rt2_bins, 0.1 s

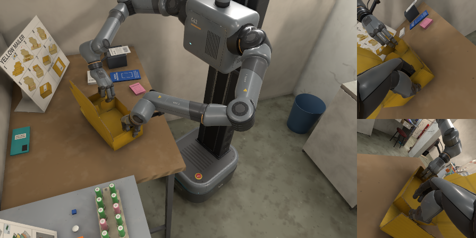R 505 -232 893, 15 1 -99, 0 100 1, 29, tips 17 24 123, 26 69 124, 6 70 124, -13 40 67. L 518 1 842, 12 9 -99, 7 99 10, 4, tips 17 -42 122, 25 -63 123, 6 -62 122, -14 -44 57. Base. Camera 909 672 1743, -49 -49 -72, -75 66 5

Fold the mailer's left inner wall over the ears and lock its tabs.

0 128 128 120 128 128 128 176 128 128 128 128 128 128 128 128 128 128 128 128 128 128 128 128 128 128 255 128 128 128 128 128 128 128 128 128 128 128 128 128 128 128
